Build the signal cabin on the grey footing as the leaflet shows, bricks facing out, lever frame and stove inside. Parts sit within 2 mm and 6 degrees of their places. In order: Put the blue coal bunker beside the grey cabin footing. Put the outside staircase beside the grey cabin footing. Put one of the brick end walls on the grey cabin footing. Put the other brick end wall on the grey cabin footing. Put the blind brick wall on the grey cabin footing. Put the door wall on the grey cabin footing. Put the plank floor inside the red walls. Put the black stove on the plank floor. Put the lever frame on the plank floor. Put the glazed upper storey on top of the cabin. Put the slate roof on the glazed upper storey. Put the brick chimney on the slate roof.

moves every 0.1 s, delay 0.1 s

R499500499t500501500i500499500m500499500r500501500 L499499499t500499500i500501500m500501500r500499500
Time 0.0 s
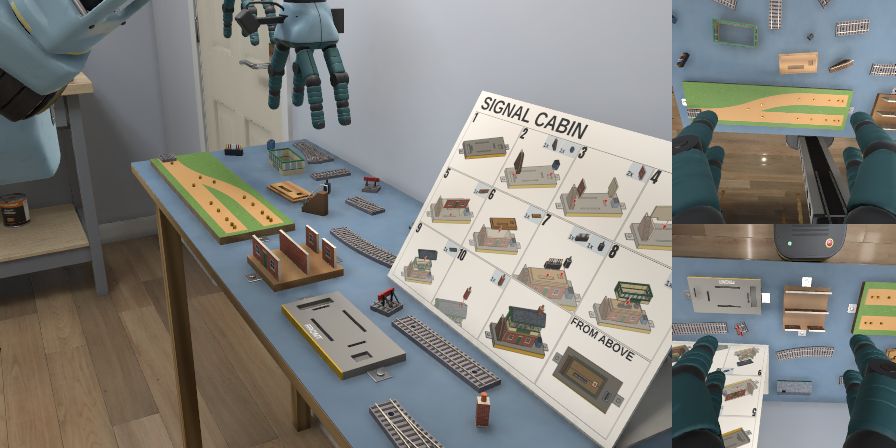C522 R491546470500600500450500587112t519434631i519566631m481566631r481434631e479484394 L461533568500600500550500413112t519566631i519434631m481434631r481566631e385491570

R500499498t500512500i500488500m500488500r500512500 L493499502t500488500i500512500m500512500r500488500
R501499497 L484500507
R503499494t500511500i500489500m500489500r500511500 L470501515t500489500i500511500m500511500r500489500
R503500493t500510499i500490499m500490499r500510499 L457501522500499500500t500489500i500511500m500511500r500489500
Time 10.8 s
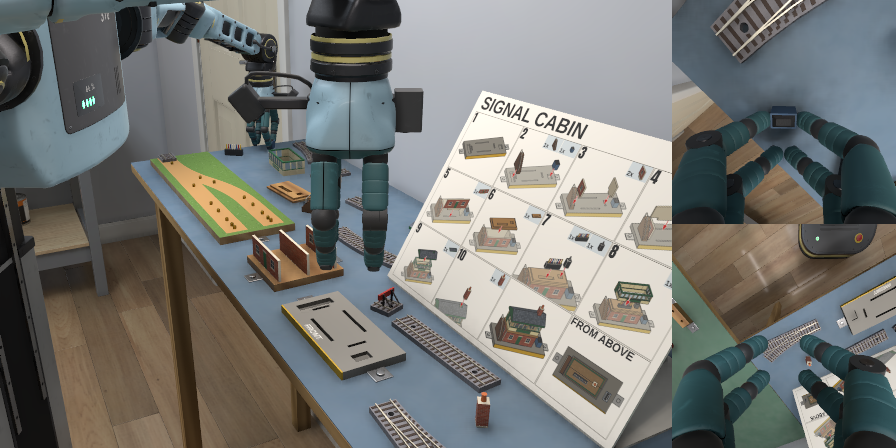C522 R504553375500600500504500600027t519478631i519522631m481522631r481478631e436502339 L455605651500600500480500402020t519518631i519481631m481492631r481508631e423525586

Lt500494498i500510497m500508496r500492496
Lt500491497i500514495m500512494r500488494
Lm500511494r500489494
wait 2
L500491496
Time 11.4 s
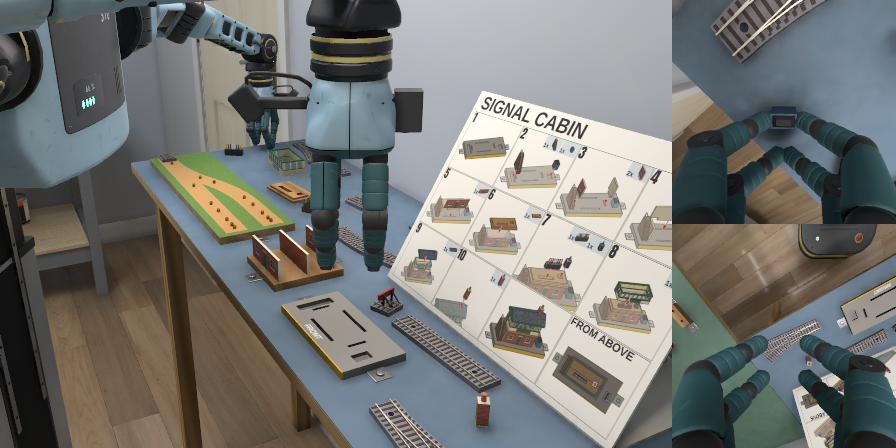C522 R504553375500600500504500600027t519478631i519522631m481522631r481478631e436502339 L455606651500600500480500402017t519516630i519483631m481494630r481506630e423525586

L501483490500501500500
L504475476500502500500
L507470462500504500500
L511470446500505500500
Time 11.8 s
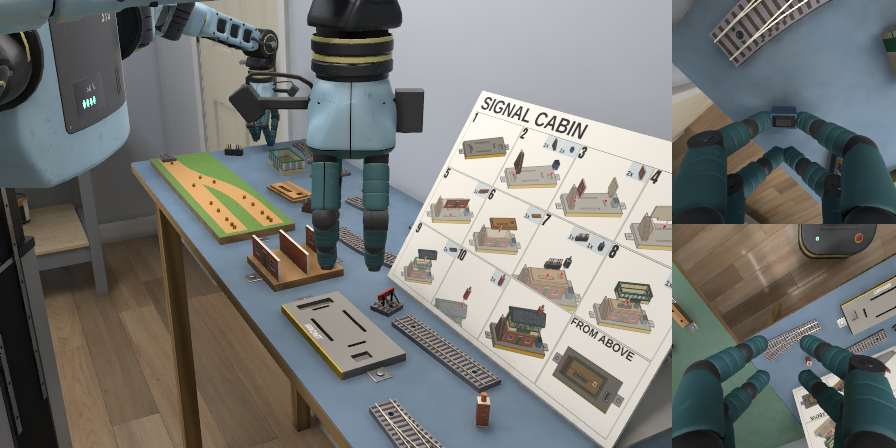C522 R504553375500600500504500600027t519478631i519522631m481522631r481478631e436502339 L456602648500600500479500402017t519516630i519483631m481494630r481506630e416524587

L514474434500506499500e453494492
L515480426500507500500e461496491
L516485423499507500500e469497492
L516489421499508500500e478498493
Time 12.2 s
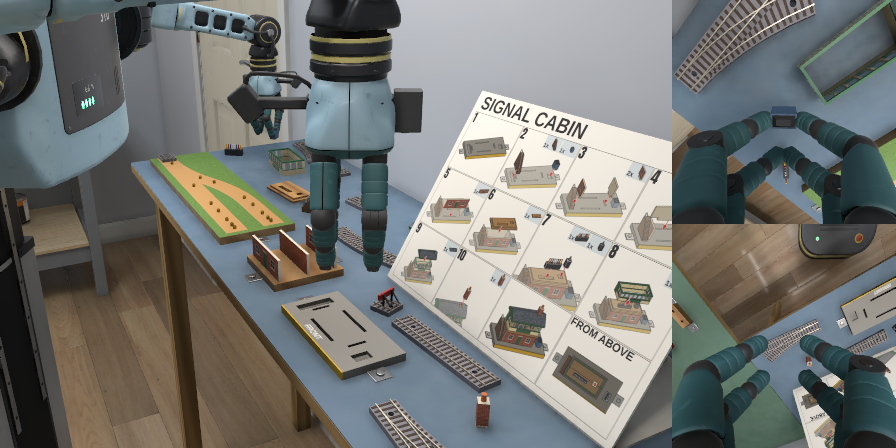C522 R504553375500600500504500600027t519478631i519522631m481522631r481478631e436502339 L460593628500600501473501404017t519516630i519483631m481494630r481506630e399521584

L516492421498508500500
L516494420498508500500
L516495420498509500500
L516496420498509500500e507501503
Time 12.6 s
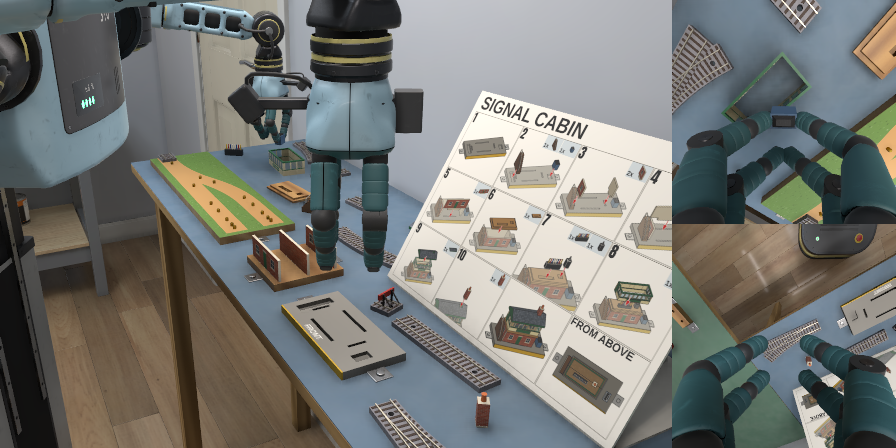C522 R504553375500600500504500600027t519478631i519522631m481522631r481478631e436502339 L466590603500600502464502407017t519516630i519483631m481494630r481506630e393520582

L516496420498509500500
L516497420498510500500
L516498420498510500500
L516498420498510500500
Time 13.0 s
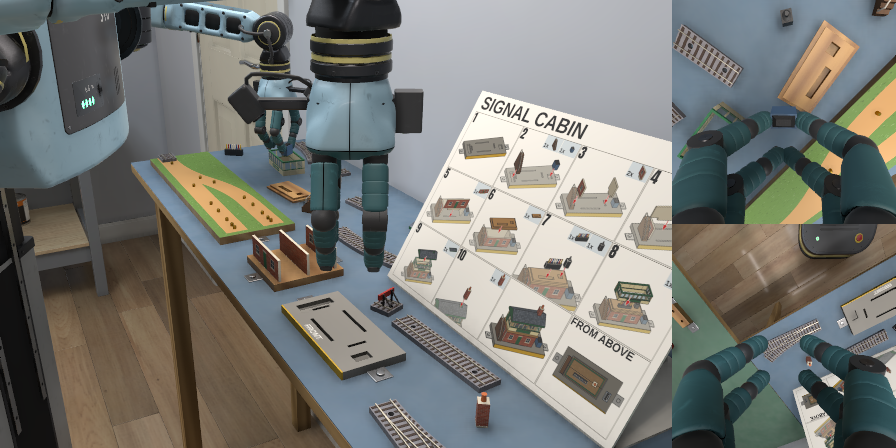C522 R504553375500600500504500600027t519478631i519522631m481522631r481478631e436502339 L472588576501600502454502411017t519516630i519483631m481494630r481506630e397520584

L516499420498510501500
L515499420498510501500
L515499421498510501500
L515500421499510500500
